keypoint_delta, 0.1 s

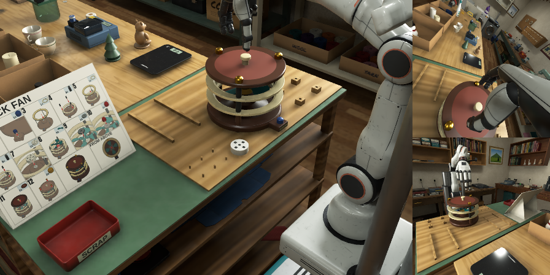R 74 578 1218, -1 100 -1, -41 0 91, 104, tips 22 3 177, 33 130 178, 9 128 178, -14 57 94, -31 55 85. Base. Camera 883, -2 62 78, 100 3 0

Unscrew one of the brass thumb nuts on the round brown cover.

R506498534478500516527498489t500512500i500487500m500488500r499500501l500500500 B500500500
